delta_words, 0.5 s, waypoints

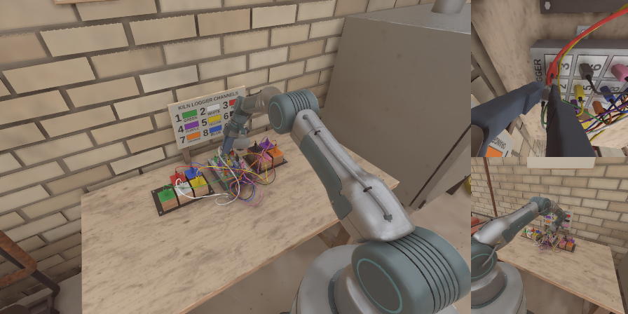R -70 669 836, -38 92 -10, 21 -2 -98, 12. Base. Camera 760, -2 64 77, 100 3 0

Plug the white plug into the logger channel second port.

R right 8 near 12 close 12 B500500500
